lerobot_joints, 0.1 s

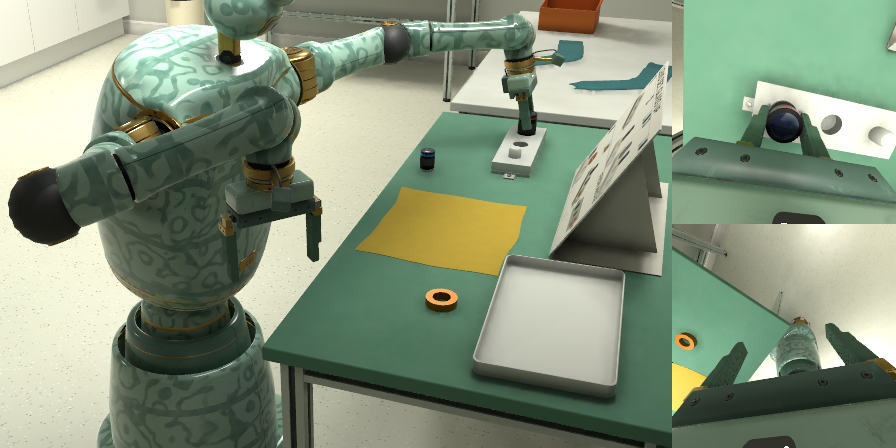R joints 140 73 -99 125 -115 128 -136, 418 -320 170, 1 1 -100, -58 -81 -1, 110. L joints 113 80 -94 52 123 -96 8, 497 710 57, 22 3 -97, 12 -99 0, 41. Torso joints 167. Base. Camera 981 -1229 756, -41 80 -44, 89 45 0
{"right_j1.pos": 140.0, "right_j2.pos": 72.7, "right_j3.pos": -98.6, "right_j4.pos": 125.1, "right_j5.pos": -114.8, "right_j6.pos": 128.0, "right_j7.pos": -136.1, "right_grip.pos": 100, "left_j1.pos": 113.4, "left_j2.pos": 80.1, "left_j3.pos": -94.0, "left_j4.pos": 52.5, "left_j5.pos": 123.2, "left_j6.pos": -95.8, "left_j7.pos": 7.7, "left_grip.pos": 37, "t1.pos": 166.7, "forward.pos": 0.0, "left.pos": 0.0, "turn_left.pos": 0.0}

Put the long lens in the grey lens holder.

{"right_j1.pos": 140.0, "right_j2.pos": 72.6, "right_j3.pos": -98.6, "right_j4.pos": 125.1, "right_j5.pos": -114.8, "right_j6.pos": 128.0, "right_j7.pos": -136.1, "right_grip.pos": 100, "left_j1.pos": 113.1, "left_j2.pos": 80.2, "left_j3.pos": -94.1, "left_j4.pos": 52.6, "left_j5.pos": 123.1, "left_j6.pos": -95.4, "left_j7.pos": 7.6, "left_grip.pos": 1, "t1.pos": 166.7, "forward.pos": 0.0, "left.pos": 0.0, "turn_left.pos": 0.0}
